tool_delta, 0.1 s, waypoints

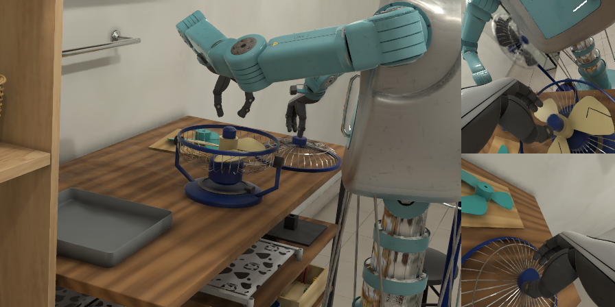R 243 555 2205, 1 100 0, -32 0 95, 45, tips 15 15 125, 22 75 126, 4 75 125. L 40 426 1823, 0 100 0, -94 0 -35, 40, tips 15 -19 124, 21 -74 125, 4 -75 126. Base. Camera 642, 2 28 96, 100 -9 0

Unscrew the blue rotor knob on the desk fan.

R579540487500500479516t500494499i499510500m500509500 L501500519500500517501t500500500i500500500m500500500 B500500500
